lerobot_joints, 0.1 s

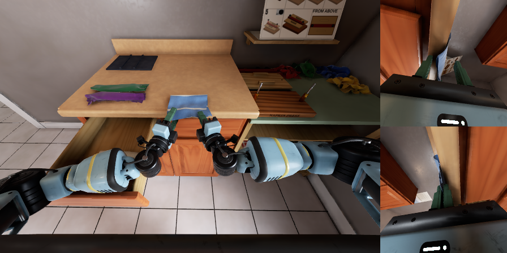R joints 99 32 -101 117 -30 -73 11, 579 -42 906, 96 29 0, 0 0 -100, 3. L joints 79 36 -81 116 -41 -60 2, 579 64 901, 95 -31 7, -6 1 100, 53. Torso joints 359. Base. Head 0 49. Camera 209 0 1257, 66 0 -75, 0 -100 0
{"right_j1.pos": 99.1, "right_j2.pos": 31.6, "right_j3.pos": -100.6, "right_j4.pos": 116.6, "right_j5.pos": -29.6, "right_j6.pos": -72.8, "right_j7.pos": 10.7, "right_grip.pos": 3, "left_j1.pos": 79.5, "left_j2.pos": 35.8, "left_j3.pos": -80.9, "left_j4.pos": 116.1, "left_j5.pos": -40.7, "left_j6.pos": -59.8, "left_j7.pos": 1.7, "left_grip.pos": 48, "t1.pos": 358.8, "forward.pos": 0.0, "left.pos": 0.0, "turn_left.pos": 0.0, "pan.pos": 0.0, "tilt.pos": 48.6}

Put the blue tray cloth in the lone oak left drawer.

{"right_j1.pos": 99.1, "right_j2.pos": 31.6, "right_j3.pos": -100.6, "right_j4.pos": 116.5, "right_j5.pos": -29.5, "right_j6.pos": -72.7, "right_j7.pos": 10.7, "right_grip.pos": 0, "left_j1.pos": 79.5, "left_j2.pos": 35.6, "left_j3.pos": -80.9, "left_j4.pos": 116.0, "left_j5.pos": -40.5, "left_j6.pos": -59.9, "left_j7.pos": 1.5, "left_grip.pos": 46, "t1.pos": 358.6, "forward.pos": 0.0, "left.pos": -0.1, "turn_left.pos": 0.0, "pan.pos": 0.2, "tilt.pos": 48.6}
